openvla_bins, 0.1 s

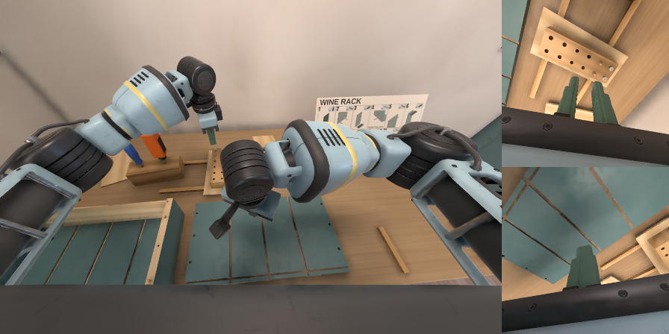R 7 113 426, 7 52 85, -91 -32 27, 0. L -133 -98 574, -1 59 81, -33 -76 56, 20. Base. Head 0 50. Camera 565, 0 -64 -77

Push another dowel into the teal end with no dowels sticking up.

128 128 128 128 128 128 0 129 128 133 130 116 110 47 128 128 128 128 128
